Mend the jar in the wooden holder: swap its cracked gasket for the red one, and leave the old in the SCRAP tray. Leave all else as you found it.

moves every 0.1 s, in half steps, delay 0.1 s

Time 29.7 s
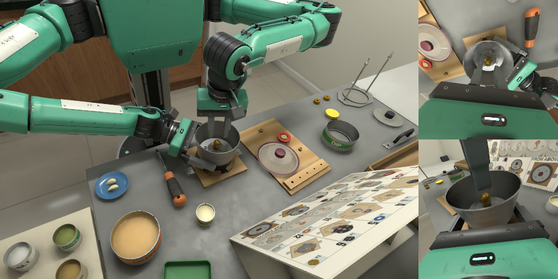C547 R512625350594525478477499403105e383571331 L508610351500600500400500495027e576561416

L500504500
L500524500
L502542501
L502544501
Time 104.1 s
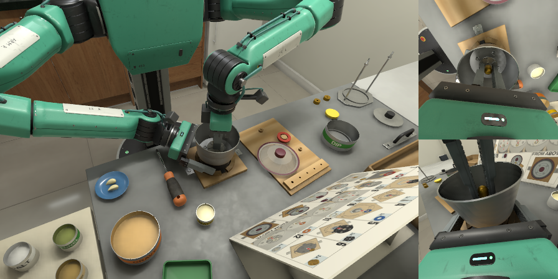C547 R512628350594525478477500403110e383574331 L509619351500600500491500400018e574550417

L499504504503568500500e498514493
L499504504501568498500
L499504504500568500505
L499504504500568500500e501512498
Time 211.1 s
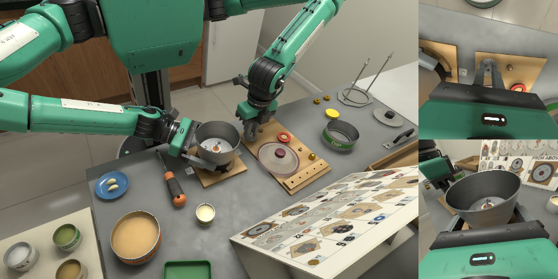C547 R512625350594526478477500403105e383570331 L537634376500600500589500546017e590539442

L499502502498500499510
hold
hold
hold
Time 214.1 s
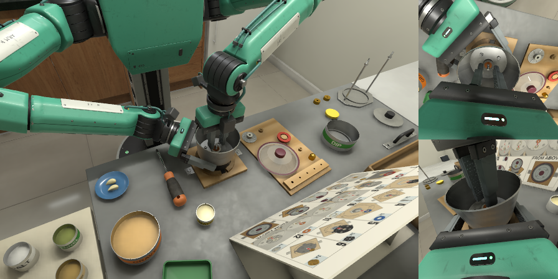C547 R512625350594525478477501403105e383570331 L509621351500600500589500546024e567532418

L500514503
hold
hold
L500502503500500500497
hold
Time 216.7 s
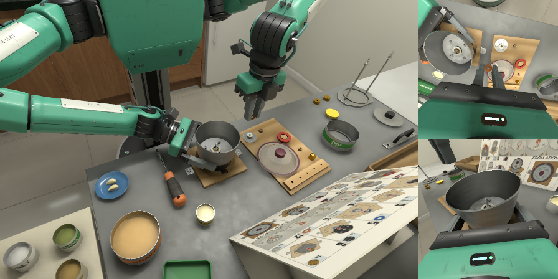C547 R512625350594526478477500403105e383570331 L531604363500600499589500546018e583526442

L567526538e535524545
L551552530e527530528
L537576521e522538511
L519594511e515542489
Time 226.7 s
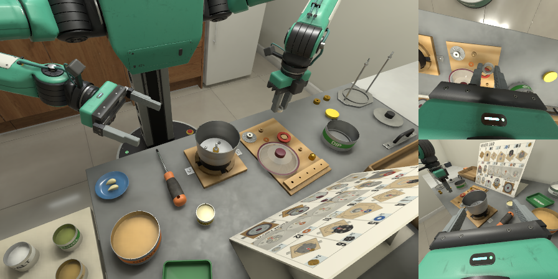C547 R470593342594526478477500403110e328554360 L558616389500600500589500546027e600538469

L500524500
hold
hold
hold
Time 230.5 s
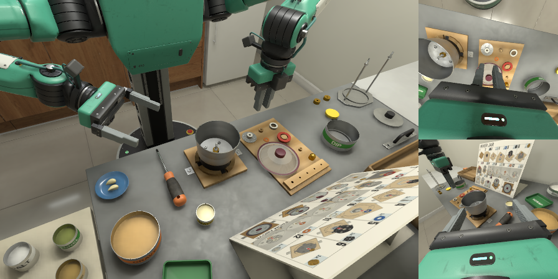C547 R469592342594526478477500403110e328554360 L537604372500600500589500546020e589529448

L415498439e440496416
L417500440e438500419
L423504443
L433516452
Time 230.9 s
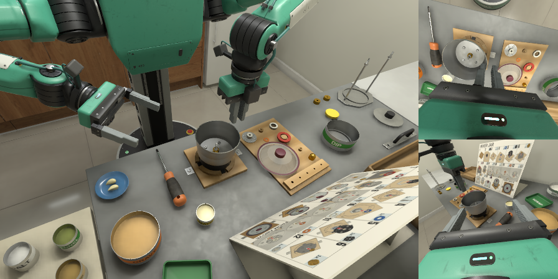C547 R469592342594526478477500403110e328555360 L519604359500600500589500546015e576528430

L458542470
L482558487498500499497e483528467
L497544500500500500497e493518484
L500516503
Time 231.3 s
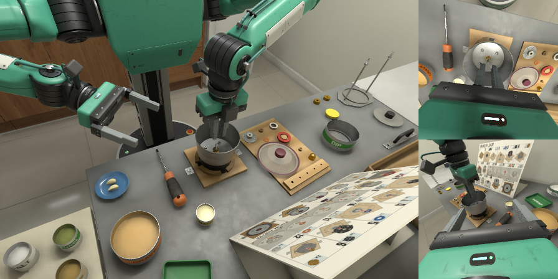C547 R469592341594526478477500403110e328554360 L509612351500600500589500546012e568532420

hold
hold
hold
hold
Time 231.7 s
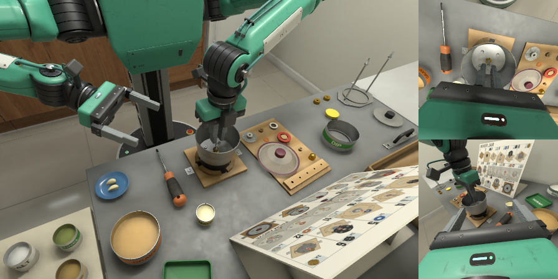C547 R469592342594526478477500403110e328554360 L508614351500600500589500546012e568533419

hold
hold
L502498504
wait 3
L500514503
L500528503
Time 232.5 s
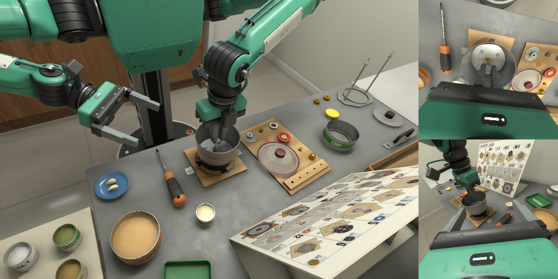C547 R469592342594526478477500403110e328554360 L509614351500600500589500546012e568533419

L500536503
L500534503
L500528503
L500522503
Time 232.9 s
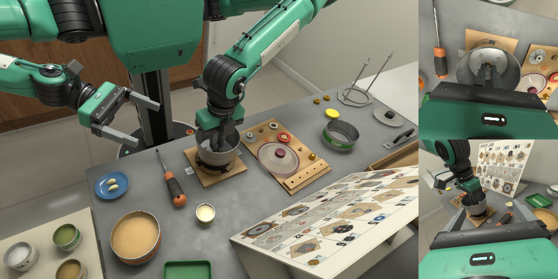C547 R469592342594526478477500403110e328554360 L509622352500600500589500546012e568536417

L500518503
L500518503
L500522503
L500526503e496510492
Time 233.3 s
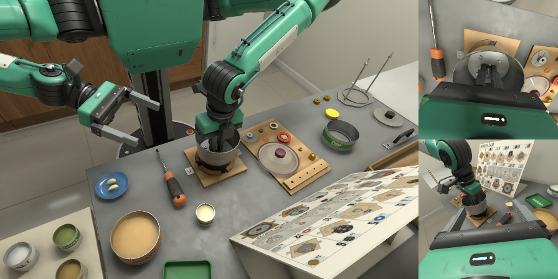C547 R469592342594526478477499403110e328554360 L509625352500600500589500546012e568538417

L502528504
L502524504
L502512504
L502498504502500501511
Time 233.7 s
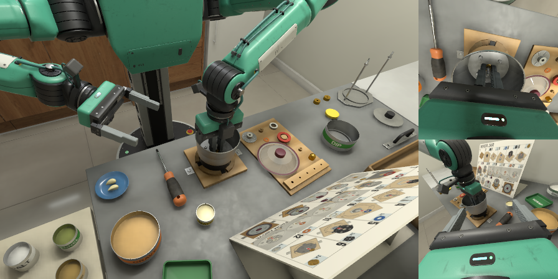C547 R469592342594525478477500403110e328555360 L509625352500600500589500546012e568538416

L500496503500500500500
hold
L499494504
hold
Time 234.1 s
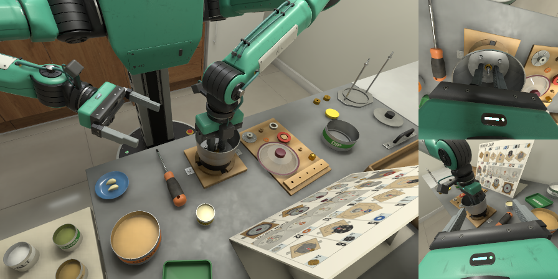C547 R469592341594526478477500403110e328554360 L508625351500600500589500546023e568538417

L503502503
L502508501
hold
hold
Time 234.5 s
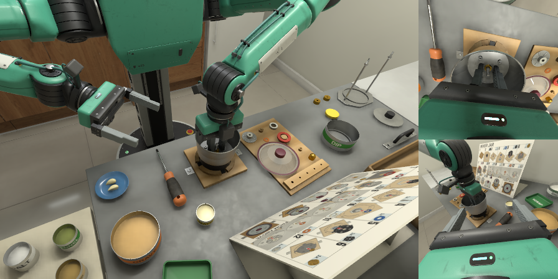C547 R469592342594526478477500403110e328554360 L509626351500600500589500546023e568538416

L500498503500500500477
hold
hold
hold
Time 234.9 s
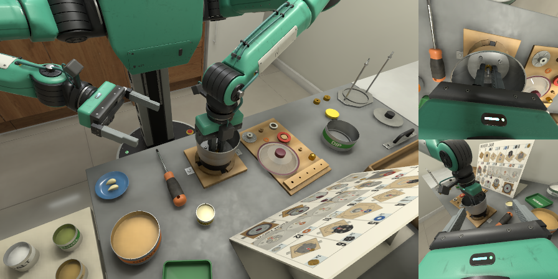C547 R469592342594526478477500403110e328554360 L509626351500600500589500546015e568538416

hold
L502500504
L500502503500508500500
L500502503500546500500e504512498
L502502504500588500500
L502502504500610500500e513530497
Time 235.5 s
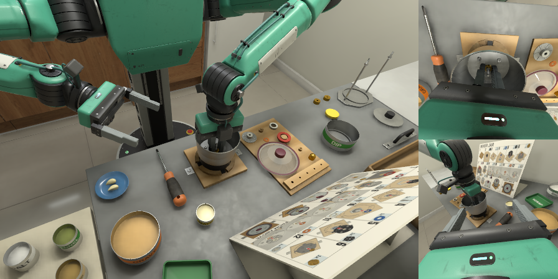C547 R469592342594526478477500403110e328554360 L509626352500600500596500526015e569539416

L500502503500616500500
L500502503500616500500e508528496
L502502501500618500500
L500502503500616500500e507522498
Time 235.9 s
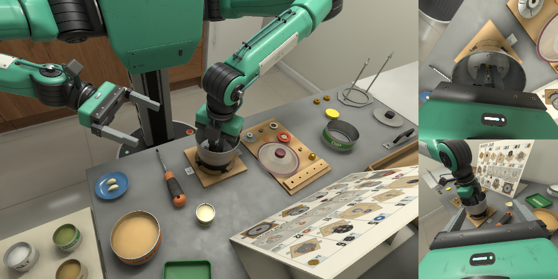C547 R469592342594526478477500403110e328554360 L509626352500600500585500447015e571544416

L500502503500610500500
L500502503500570500500
L500502503500528500500
hold
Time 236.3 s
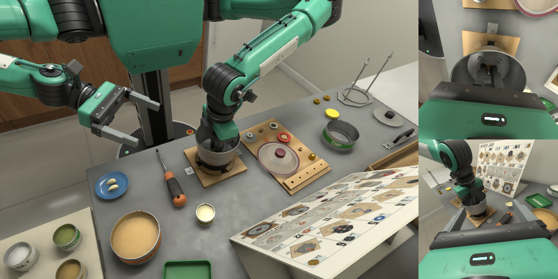C547 R469592342594526478477500403110e328554360 L509626351500600500540500408015e573548416

hold
L500502503500502500510
L500502503500502500508
L500496503500500500490
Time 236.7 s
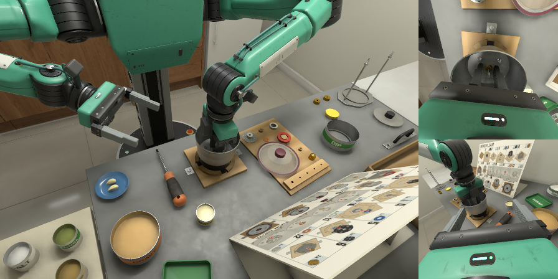C547 R469592342594526478477500403110e328554360 L509626352500600500537500407025e573548416

L502470504
L506442502e501472511
L528444495e507478514
L546472489500506500500e516496516
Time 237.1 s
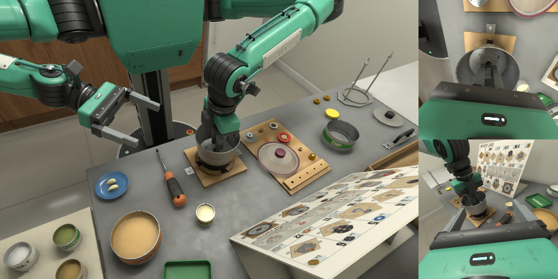C547 R469592342594526478477500403110e328554360 L509618351500600500537500407015e573545417

L539492491500538500500e514512509
L517498496500572500500e507516501
L502498501500590500500e502520494
L497498503500594500500
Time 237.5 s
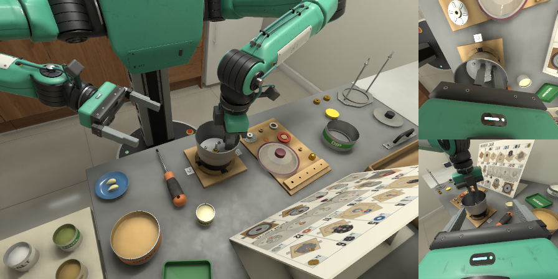C547 R469592341594526478477500403110e328554360 L516617349500600500503500400015e576546420

L500500503500594500500e503518497
L503502503499586502500
L503524503500554500500
L504544501500522500500
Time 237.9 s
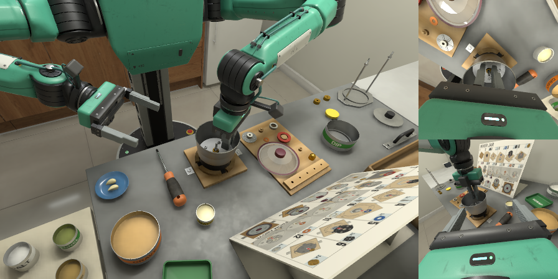C547 R469592342594526478477500403110e328555360 L516617349500600500443500418015e577549419

L504544501
L503532503e500510497
L499516504e497504495
hold
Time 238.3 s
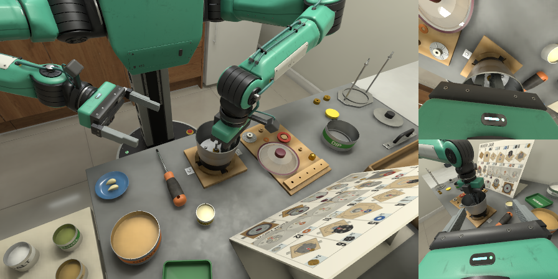C547 R469592341594526478477500403110e328554360 L516625349500600501440500420015e577554418

hold
hold
L500500503500500500485
hold
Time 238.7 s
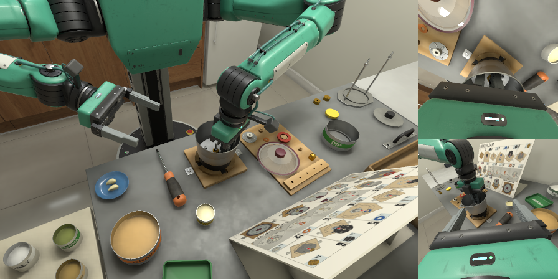C547 R469592342594526478477500403110e328554360 L516626349500600500440500420013e577554418

hold
hold
L500500503500492500500
L500500503500452500500
L500500503500410500500e496492499
